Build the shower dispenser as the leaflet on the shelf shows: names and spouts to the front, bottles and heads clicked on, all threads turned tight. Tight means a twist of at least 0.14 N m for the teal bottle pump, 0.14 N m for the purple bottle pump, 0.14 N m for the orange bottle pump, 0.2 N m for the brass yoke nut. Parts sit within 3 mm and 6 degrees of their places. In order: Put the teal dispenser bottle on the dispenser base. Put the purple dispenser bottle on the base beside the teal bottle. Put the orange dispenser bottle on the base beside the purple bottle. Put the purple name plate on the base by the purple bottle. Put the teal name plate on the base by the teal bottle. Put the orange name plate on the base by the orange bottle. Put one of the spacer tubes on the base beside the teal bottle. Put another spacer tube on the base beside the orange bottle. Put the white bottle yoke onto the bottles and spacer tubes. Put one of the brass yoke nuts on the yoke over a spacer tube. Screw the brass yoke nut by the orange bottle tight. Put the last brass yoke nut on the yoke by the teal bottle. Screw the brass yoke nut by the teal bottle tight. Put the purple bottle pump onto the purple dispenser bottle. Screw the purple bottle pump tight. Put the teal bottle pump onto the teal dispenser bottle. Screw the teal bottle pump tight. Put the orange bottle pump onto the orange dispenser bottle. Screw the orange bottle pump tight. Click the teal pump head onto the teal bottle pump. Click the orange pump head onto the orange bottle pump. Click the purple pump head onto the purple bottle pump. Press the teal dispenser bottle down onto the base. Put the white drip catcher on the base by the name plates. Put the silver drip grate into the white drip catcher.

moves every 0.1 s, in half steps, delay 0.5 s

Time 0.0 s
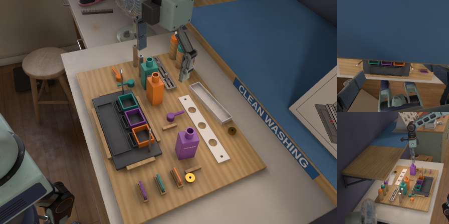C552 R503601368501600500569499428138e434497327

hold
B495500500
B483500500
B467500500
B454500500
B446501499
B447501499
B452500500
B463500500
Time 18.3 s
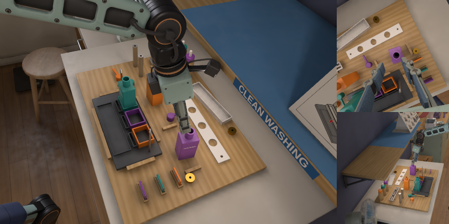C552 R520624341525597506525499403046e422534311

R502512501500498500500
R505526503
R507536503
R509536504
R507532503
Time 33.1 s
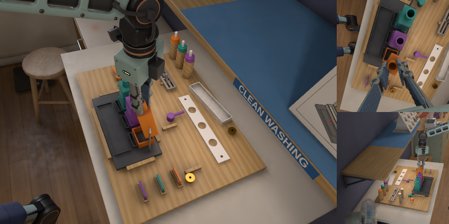C552 R490623353502600505542495590022e419530301

R500502500
R500510500500498500500
R500518500498496499500
R499518502498496499500
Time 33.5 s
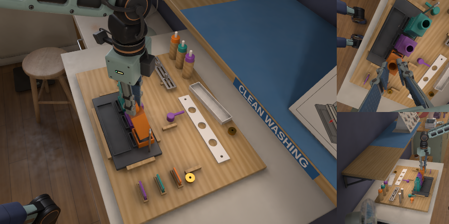C552 R487624353502600502535497594022e418530301

R496512503
R489506504
R487502505501500503500
R503500499504500515500
R525504494506500529500e558526518
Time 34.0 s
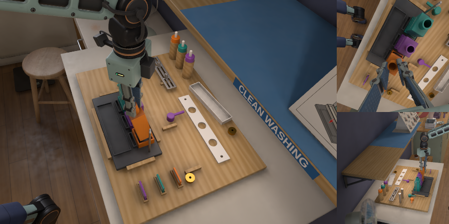C552 R487626353502600502533498594022e419530301

R540510490510500536500
R538514489511500532500
R526514492507500519500
R513514495
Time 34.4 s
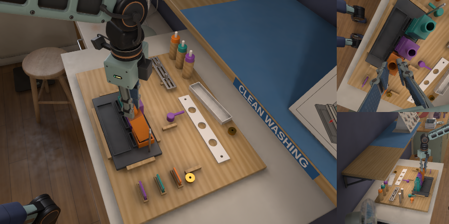C552 R485627354501600502533498594022e420531302

R504512500
R503512499
hold
R500506500
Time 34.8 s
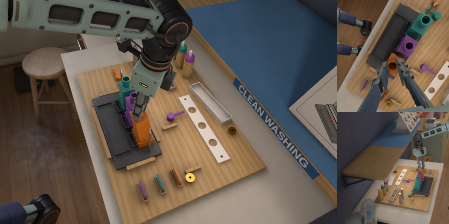C552 R493630352477597508533500594022e436539305

hold
hold
R500508500
R502514501
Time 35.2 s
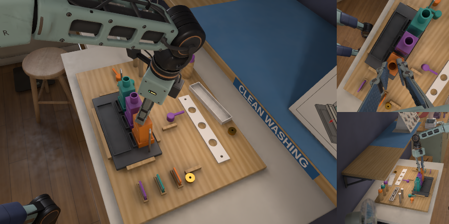C552 R494632351476597509533500594022e437539305

R502520501
R500526500
R500530500
R500536500
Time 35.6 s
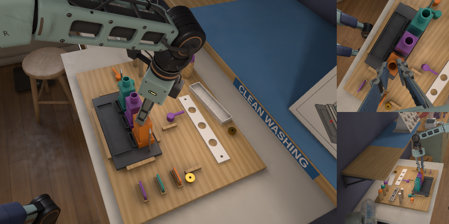C552 R494632351476597509533500594022e437539305

R500536500497500501504
R500538500
hold
R498540499
